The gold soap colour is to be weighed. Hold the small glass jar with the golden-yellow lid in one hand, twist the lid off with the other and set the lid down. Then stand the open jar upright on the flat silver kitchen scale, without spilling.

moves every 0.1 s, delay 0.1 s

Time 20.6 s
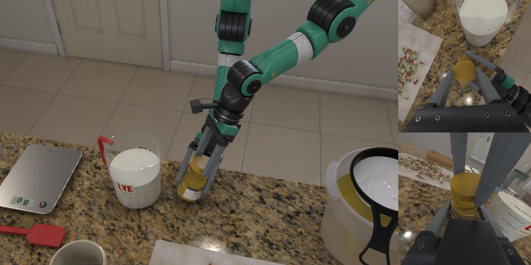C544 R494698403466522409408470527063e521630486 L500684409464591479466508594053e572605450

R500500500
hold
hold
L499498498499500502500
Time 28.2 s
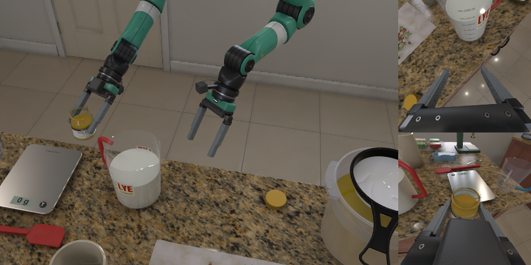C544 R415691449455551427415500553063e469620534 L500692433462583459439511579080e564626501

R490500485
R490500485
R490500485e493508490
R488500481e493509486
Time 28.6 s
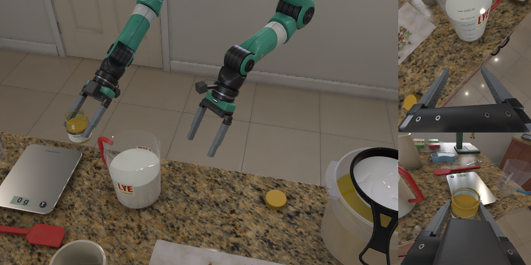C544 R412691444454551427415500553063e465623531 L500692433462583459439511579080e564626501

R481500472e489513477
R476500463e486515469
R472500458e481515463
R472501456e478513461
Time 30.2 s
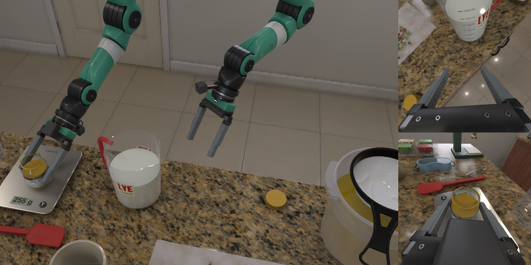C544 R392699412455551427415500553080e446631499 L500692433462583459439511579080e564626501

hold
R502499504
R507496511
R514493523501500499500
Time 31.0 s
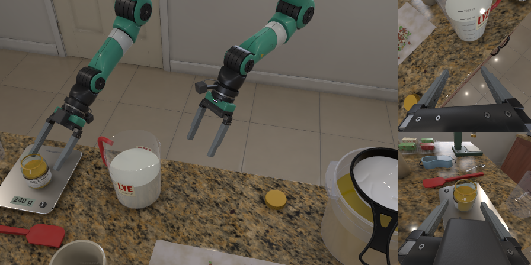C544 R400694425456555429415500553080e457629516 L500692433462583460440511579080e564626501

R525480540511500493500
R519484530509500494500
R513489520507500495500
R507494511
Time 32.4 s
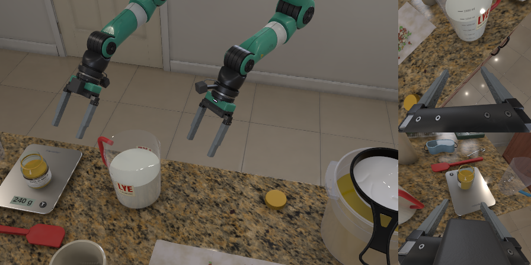C544 R409686440462569439415500553080e464624527 L500692433462583459439511579080e564626501

done
